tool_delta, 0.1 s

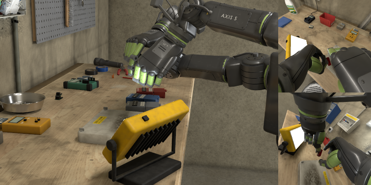R 2 210 1022, -27 91 -32, -62 -41 -67, 23, tips 15 20 124, 15 74 126, 7 43 74, -10 40 66, -21 39 59. L 16 230 999, -19 84 50, 67 -26 70, 0, tips 26 -56 95, 20 -46 107, 7 -45 63, -10 -43 56, -22 -41 51. Camera 397, 0 25 97, 100 -2 0

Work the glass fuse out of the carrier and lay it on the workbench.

R508500501500500500501t500500500i500500499m500500500r500500500l500500500 L500500500500500500501t494502505i503512489m499500500r500500500l500500500
